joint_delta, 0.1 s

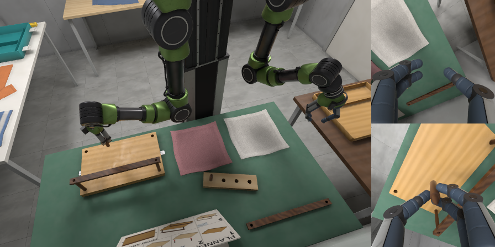R joints 89 -6 126 147 99 52, 34 -562 1007, 4 2 -100, 88 47 5, 2, tips 0 -11 145, 12 13 147, -12 3 145. L joints 6 -12 142 -24 -96 -151, 374 294 1068, 0 0 -100, 72 70 0, 36, tips 0 27 145, 12 -26 147, -12 -26 146. Torso joints 732. Base. Camera 643 -405 1773, -56 22 -80, 41 91 -4

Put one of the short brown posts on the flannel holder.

R563599346466500597498t500507497i500488495m500501500 L499500500499500500501t500500500i500500499m500500500
